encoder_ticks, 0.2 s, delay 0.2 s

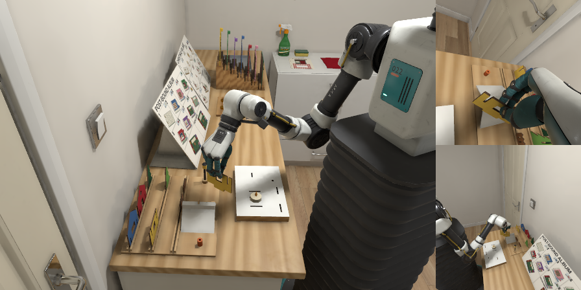R joints 8 12 120 29 -90 -19, 450 -216 167, 3 1 -100, 86 51 4, 0, tips 15 40 124, 24 54 125, 6 54 125, -10 42 56, -22 42 51. Torso joints 457. Base. Camera 748 494 810, -31 -76 -57, -92 38 0
2141,2181,3409,2373,1022,1836,0,15,40,124,24,54,125,6,54,125,-10,42,56,-22,42,51,457,0,0,2048

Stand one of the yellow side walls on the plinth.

2053,2240,3496,2544,1001,1716,0,16,54,119,23,47,122,6,48,122,-11,43,56,-22,42,51,457,0,0,2048
